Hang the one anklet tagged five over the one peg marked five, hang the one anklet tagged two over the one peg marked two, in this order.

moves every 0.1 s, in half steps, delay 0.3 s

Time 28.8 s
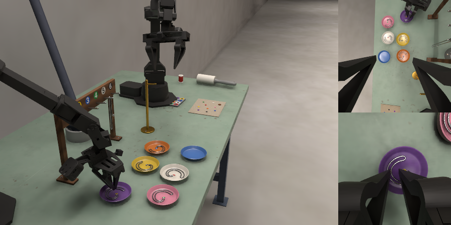C524 R457641432516599505567492426015 L494569493501592460406515531066

hold
hold
hold
hold
hold
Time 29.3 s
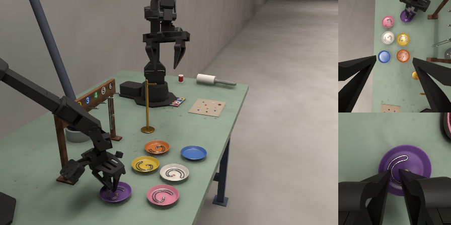C524 R457642432515599504568493427015 L494569493501592460406515531066

R509498502501500498496
hold
R507498500501500498497
hold
R507498500501502498497
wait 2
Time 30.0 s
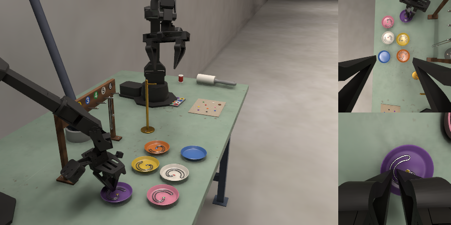C524 R457642432515599504568493427006 L494569493501592460406515531066

hold
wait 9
R514472501501500496500
R524446501
R533404499502500494500
R541366498504500491500
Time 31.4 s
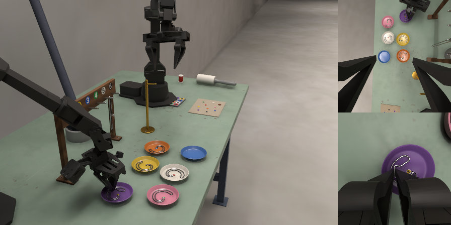C524 R457642433514599505568493427002 L494569493501592460406515531066

R540342497506498489500
R534332498506496489500
R522330507507492488500
R511332518506488485500
R496340539508480479500
